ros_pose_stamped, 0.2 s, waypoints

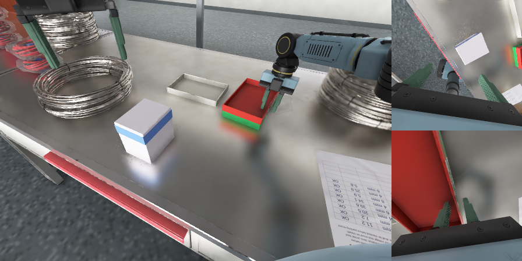R 522 -442 53, -11 14 -98, -78 -63 0, 30. L 483 62 318, 0 0 -100, 0 -100 0, 110. Camera 99 -25 456, 68 -22 -70, -31 -95 0
right_pose: {position: {x: 0.5224, y: -0.4417, z: 0.0532}, orientation: {x: -0.900, y: 0.427, z: 0.082, w: 0.041}}
right_gripper: {position: 0.0303}
left_pose: {position: {x: 0.4832, y: 0.0623, z: 0.3178}, orientation: {x: 1.000, y: 0.001, z: 0.000, w: 0.000}}
left_gripper: {position: 0.1100}

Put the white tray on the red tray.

right_pose: {position: {x: 0.5222, y: -0.4418, z: 0.0536}, orientation: {x: -0.898, y: 0.431, z: 0.076, w: 0.041}}
right_gripper: {position: 0.0302}
left_pose: {position: {x: 0.4830, y: 0.0624, z: 0.3178}, orientation: {x: 1.000, y: 0.001, z: 0.000, w: 0.000}}
